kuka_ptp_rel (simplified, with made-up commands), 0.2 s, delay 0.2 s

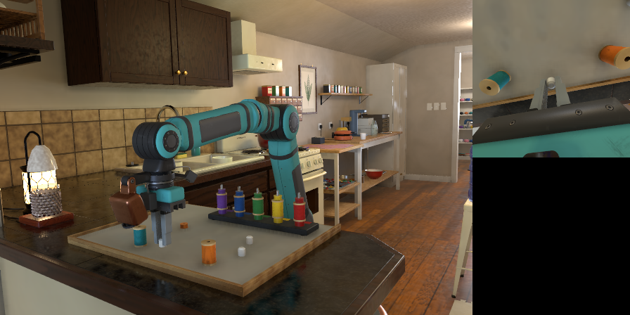R joints -24 14 83 1 84 1, 722 330 54, 0 0 -100, -39 92 0, 16. Camera 1010 1173 337, -50 -86 -12, -86 51 -4

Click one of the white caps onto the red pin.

PTP_REL {A1 -2.42, A2 -3.52, A3 3.03, A4 -0.01, A5 0.54, A6 2.43}
GRIP(0.5)
